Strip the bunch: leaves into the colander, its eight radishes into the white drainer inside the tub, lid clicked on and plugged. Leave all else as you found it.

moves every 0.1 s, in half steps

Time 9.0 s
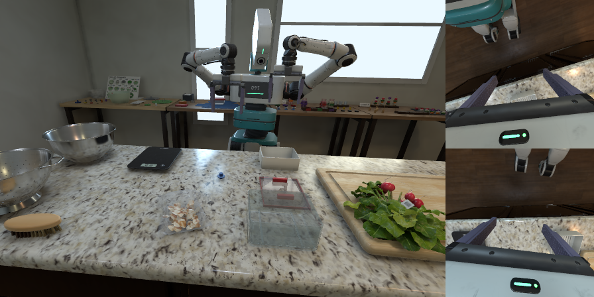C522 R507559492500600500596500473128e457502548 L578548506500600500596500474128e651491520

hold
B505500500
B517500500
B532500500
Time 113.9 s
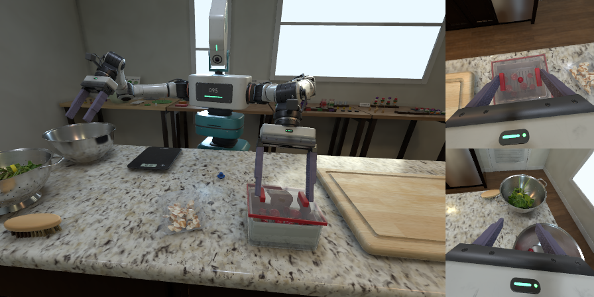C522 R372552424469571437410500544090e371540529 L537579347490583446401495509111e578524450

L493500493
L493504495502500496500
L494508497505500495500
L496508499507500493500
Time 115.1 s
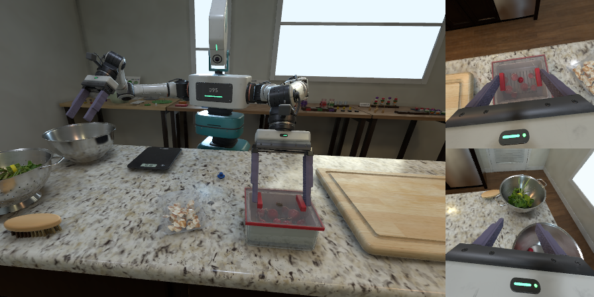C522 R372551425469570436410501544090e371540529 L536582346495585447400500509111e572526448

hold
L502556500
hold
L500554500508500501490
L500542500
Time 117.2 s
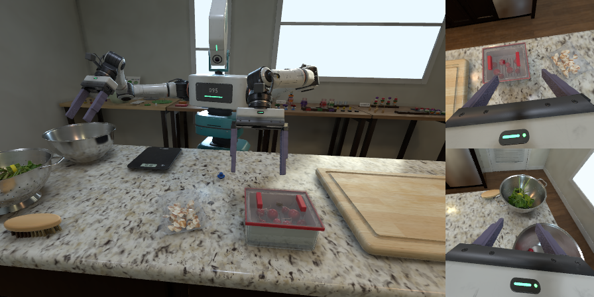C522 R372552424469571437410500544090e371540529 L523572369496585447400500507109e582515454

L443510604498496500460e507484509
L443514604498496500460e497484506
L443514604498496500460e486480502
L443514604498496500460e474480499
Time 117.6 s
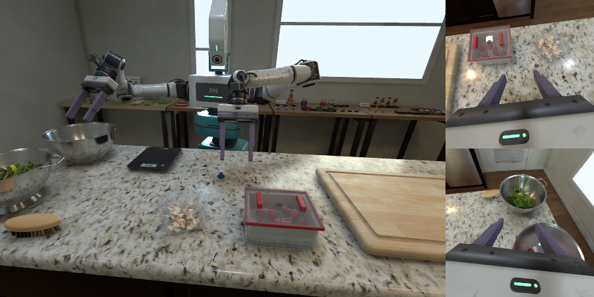C522 R372552424469571437410500544090e371540529 L510574392498583445400500504065e582511456

L445518598498496500471e465484493
L458536577498496500500e463494489
L471556551498496500500e468506486
L487556525
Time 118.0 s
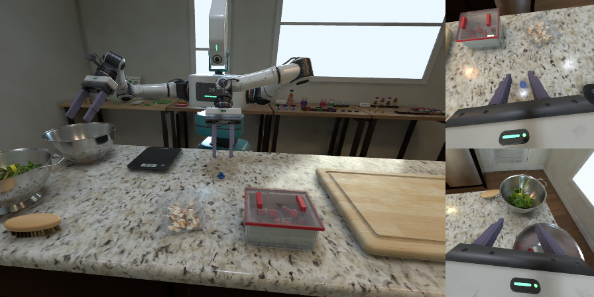C522 R372552425469571437410500544090e371540529 L501582409500582442400500501040e574509454

L495544507
L500524502
L500508500
hold
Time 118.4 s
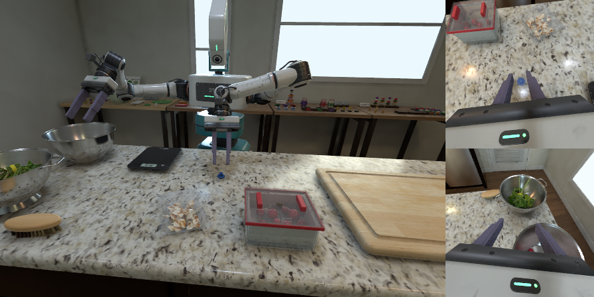C522 R372552424469571437410500544090e371540529 L500588410500582442400500501036e573512452

L500500500
hold
hold
L502514500500500500494
L502530500
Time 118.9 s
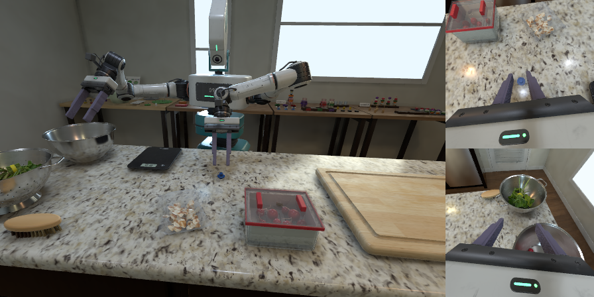C522 R372552425469571437410500544090e371540529 L501590410500582443400500501036e573513452

L500534502
L500532502
L500528500
L500524500500500500494
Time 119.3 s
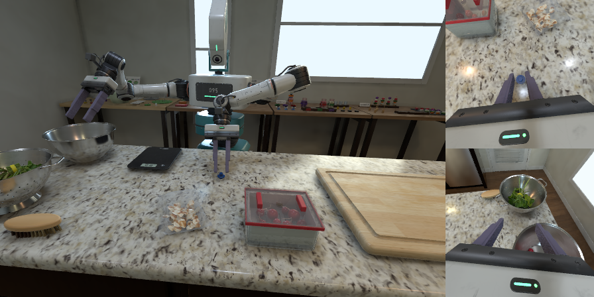C522 R372552424469571437410500544090e371540529 L501597410500582443400500501024e572516451

L500514500
L500504502500500500494
hold
L500500500500500500494
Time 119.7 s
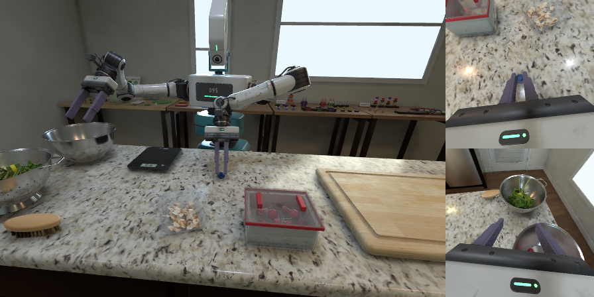C522 R372552424469571437410500544090e371540529 L501598411500582442400500501013e571517450

hold
L500500500500500500495
hold
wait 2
L500480498
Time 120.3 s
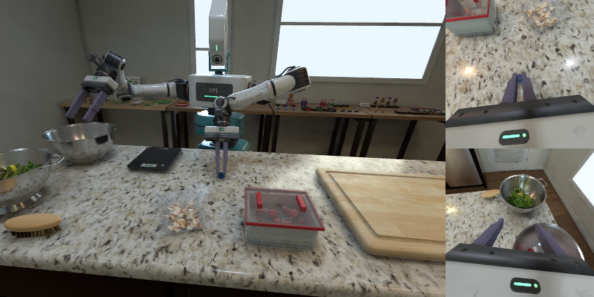C522 R372552424469571437410500544090e371540529 L501598411500582442400500501012e571517450

L500458498
L502432496e514464516
L505412491e520458521
L515406474e526466521
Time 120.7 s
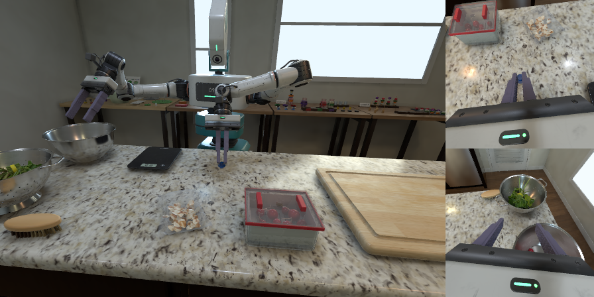C522 R372552424469571436410500544090e371540529 L501584409500582442400500501012e574510454

L526416455e530476520
L536438436e530490516
L544460421e529504510
L550478412e524514503
